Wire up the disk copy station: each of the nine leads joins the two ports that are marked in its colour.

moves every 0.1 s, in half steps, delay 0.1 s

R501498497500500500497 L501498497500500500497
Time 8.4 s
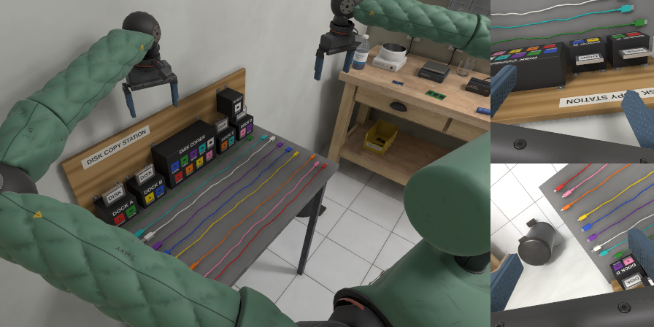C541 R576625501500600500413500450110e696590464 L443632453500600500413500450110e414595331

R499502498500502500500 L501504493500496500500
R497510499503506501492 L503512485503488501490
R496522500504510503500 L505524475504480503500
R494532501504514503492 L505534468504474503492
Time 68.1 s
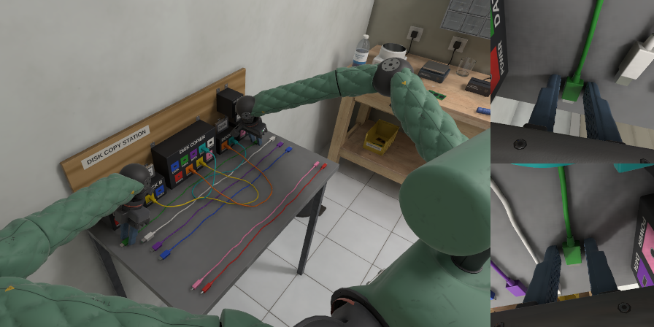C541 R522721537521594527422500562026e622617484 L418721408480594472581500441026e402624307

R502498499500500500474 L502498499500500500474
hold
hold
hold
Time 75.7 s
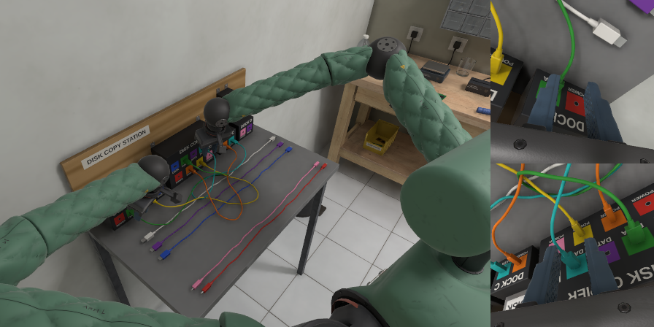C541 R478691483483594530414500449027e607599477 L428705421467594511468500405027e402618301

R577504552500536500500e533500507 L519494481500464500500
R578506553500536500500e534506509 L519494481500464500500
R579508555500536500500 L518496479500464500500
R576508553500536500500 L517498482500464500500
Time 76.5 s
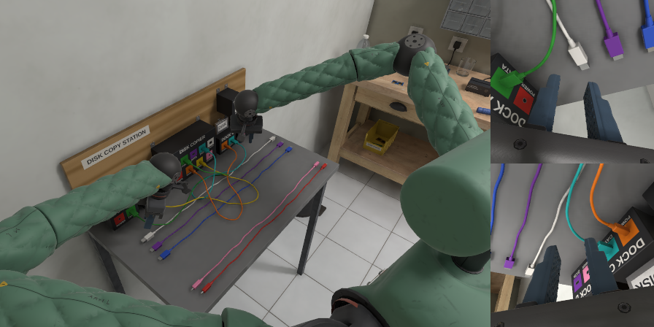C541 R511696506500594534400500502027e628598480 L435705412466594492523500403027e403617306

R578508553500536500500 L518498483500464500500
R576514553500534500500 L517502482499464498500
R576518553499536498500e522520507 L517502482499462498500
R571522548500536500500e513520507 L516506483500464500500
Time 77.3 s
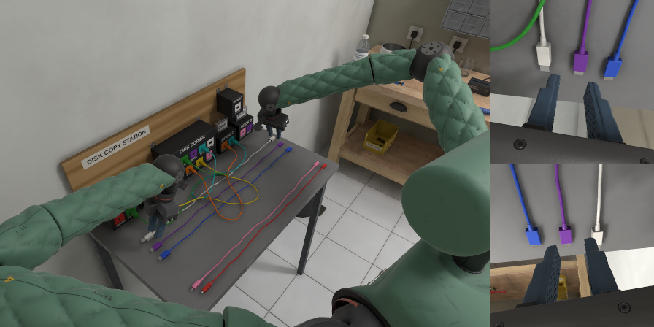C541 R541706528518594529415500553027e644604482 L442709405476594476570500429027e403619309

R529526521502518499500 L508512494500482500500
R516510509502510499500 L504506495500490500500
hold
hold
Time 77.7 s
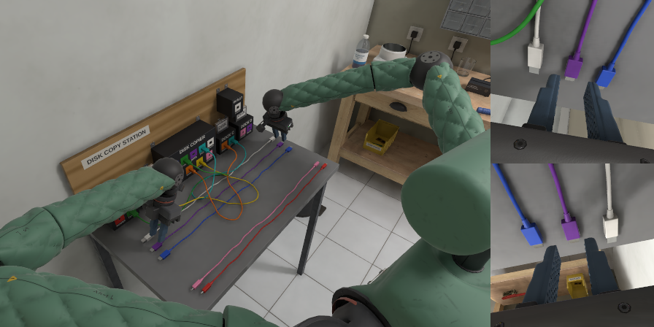C541 R546712533522594527422500563027e648611484 L443712404479594473578500438027e403621310

hold
hold
hold
R500512500 L502510499
R500524500 L501524497e502508521
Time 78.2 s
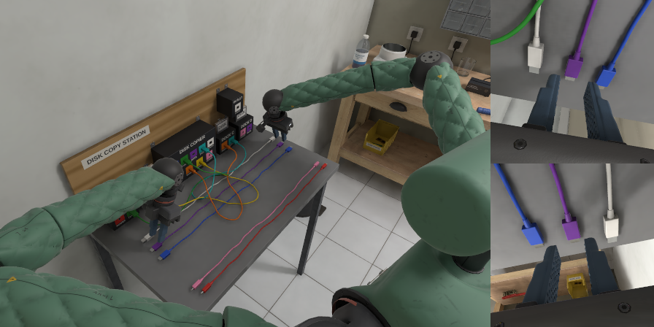C541 R546711532522594527422500563027e648611484 L443712404479594473578500438027e403621310

R503532501 L501530497
R503530501 L502528499
R503526501 L504524498
R503518501501500502500 L504516498
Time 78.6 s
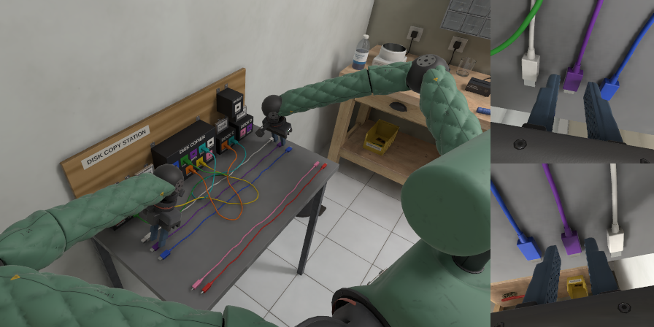C541 R546719533522594527422500563027e646616485 L442719404479594473578499438027e403623312

R502508499 L502508499
L502500499
hold
R504498498500500500473 L502498499501500502473
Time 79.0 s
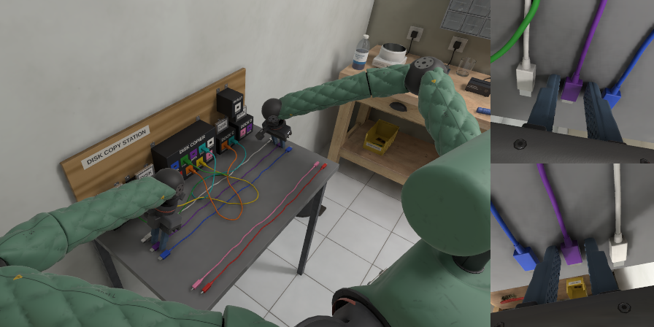C541 R546721533521594527422500563026e646616485 L442721404479594473578500438027e403624312

hold
L502498499500500500500
hold
R501496502 L502494499
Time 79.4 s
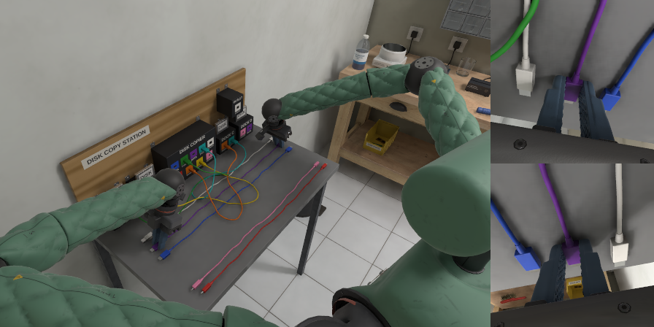C541 R546721533521594527422500563016e646616485 L442721404479594473578500438016e403624312

R499482503500498500500 L501480502500502500500
R496464502500492500500 L502462508500506500500
R490456507500482500500 L501446520500518500500
R484460513500472500500 L501442531500528500500e510474531
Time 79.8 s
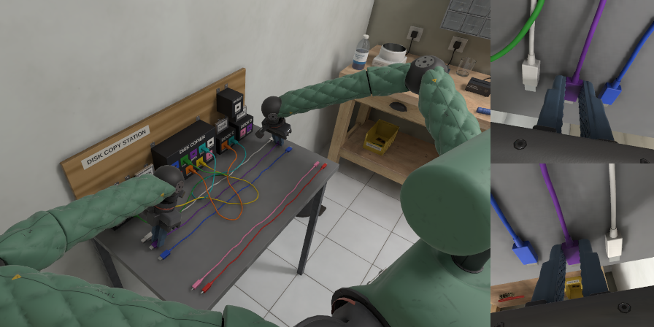C541 R545717533521594527420500561016e647615485 L442717405478594473577500436016e403622312

R481464515500466500500 L502442542501534502500e511468533
R481468515499464503500 L504444546501536502500
R482474512499464503500e491500500 L510452549500536500500
R484478508500464500500 L517458552500536500500
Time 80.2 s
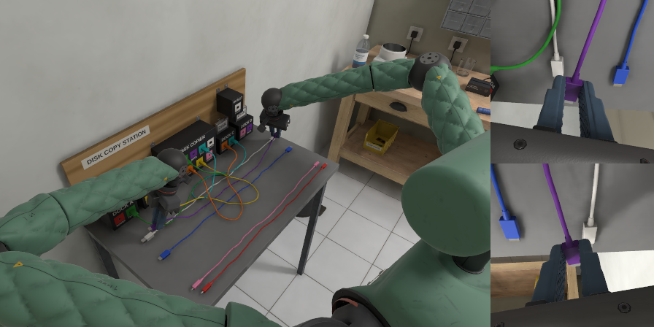C541 R541710536513594531408500540016e648612484 L442705413472594480559500419016e404616315

R485484506502464499500 L523466556500536500500
R489490506500466500500 L531472558500536500500
R489490506500464500500 L537478562500536500500
R491492505501464502500 L540482562501536502500e522490567
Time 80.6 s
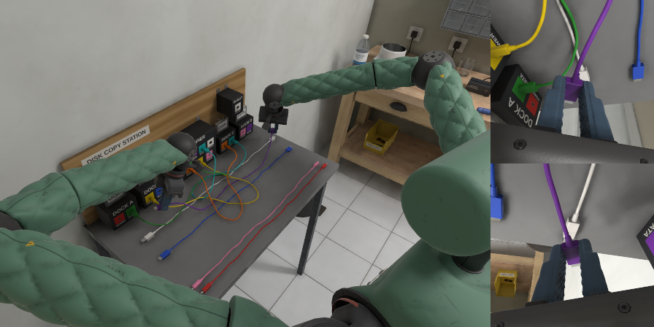C541 R537707538505594534401500514016e649611484 L446698426468594488535500406016e407612325

R492494502501464502500 L543484563503536501500e524490566
R491496500500464500500 L546484564502536499500e523496565
R490498498500464500500 L543486563500536500500e526498566
R491496500500464500500 L541486564500536500500
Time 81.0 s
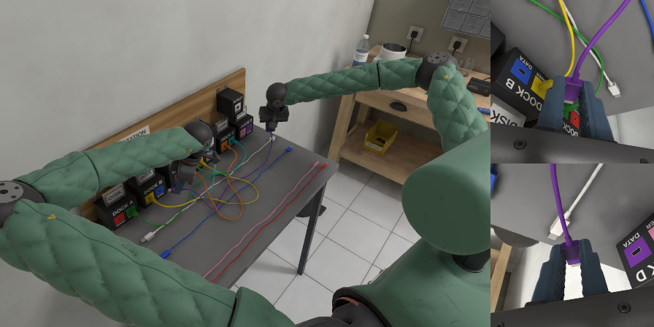C541 R535706539494594534402500483016e653613484 L457695442466594498505500400016e413608340

R493496499500464500500 L544486565500536500500
R493496499500464500500 L546486564502536499500
R491498500501466502500 L545486562502536499500
R488498499501466502500 L542488562500536500500e528504557
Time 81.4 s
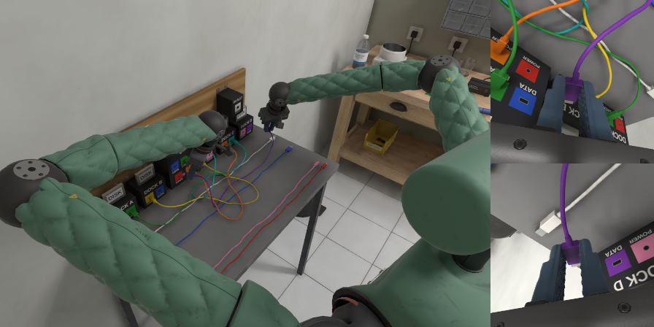C541 R533706540486594531409500459016e656615484 L465693455466594506481500402016e417607348

R487502500500464500500 L538492563500536500500e531504558
R484508504500464500500 L530498561502536499500
R480514509500466500500 L519512558502536499500
R474518511500468500500e464532510 L508524553502532499500
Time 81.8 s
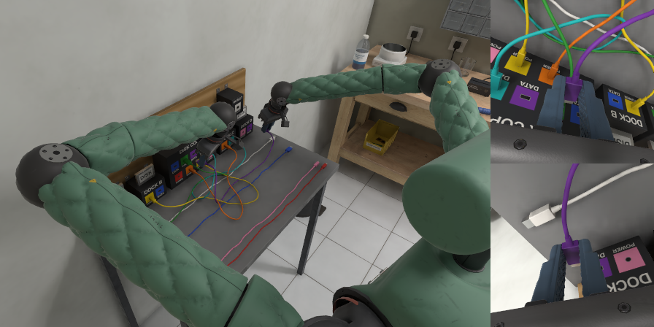C541 R530708540478594526423500437016e657618485 L473692469469594515455499411016e422607358

R476522510500476500500 L496528539502524499500
R480518509500484500500 L490522524503518501500
R488508504500490500500 L493512508501510502500
R497498499 L498502501
